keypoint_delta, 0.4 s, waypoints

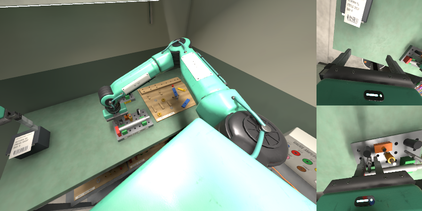R -217 527 337, 0 100 1, 88 -1 48, 27. L -510 352 161, 0 100 0, 77 0 64, 110. Base. Head -40 48. Camera 1445, 0 75 66, 100 0 0

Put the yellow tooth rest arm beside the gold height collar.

R510431509499501500500501498 L500500500 B500500500
